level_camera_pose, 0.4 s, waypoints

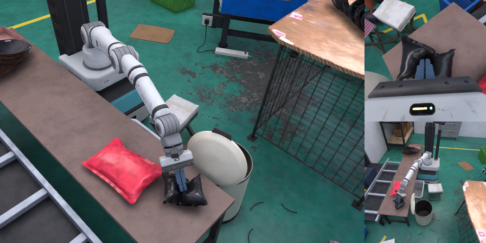R 57 927 612, 28 76 -59, -95 13 -27, 2. Camera 1403, 4 70 71, 100 -6 0
R514732403528576441405513473002

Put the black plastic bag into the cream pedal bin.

R513718405527577442405513473000
